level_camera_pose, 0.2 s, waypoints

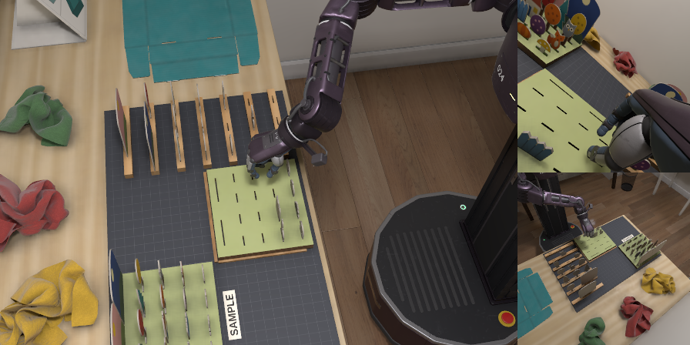R 9 1103 736, -5 100 -1, -99 -6 -11, 7, tips 13 25 105, 13 53 105, 6 37 62, -8 33 55, -18 33 50. Base. Camera 1206, 0 83 56, 100 0 0
R502776434495600499401494489007t500500500i500500500m500500500r500500500l500500500 B500500500

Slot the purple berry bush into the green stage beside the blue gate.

R495775447493600499401493486007l500499499
